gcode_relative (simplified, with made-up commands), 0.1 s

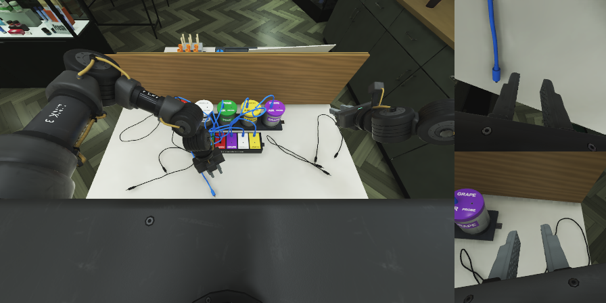R 517 -419 268, 80 0 -60, 19 -95 25, 28. L 330 48 84, -21 -24 -95, 43 -89 14, 28. Base. Head 0 63. Camera 113 0 706, 46 0 -89, 0 -100 0

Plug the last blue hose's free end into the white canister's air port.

T2 G91 G1 X-13.4 Y8.0 Z-9.3 A1.1 B1.5 C0.5 S27.6
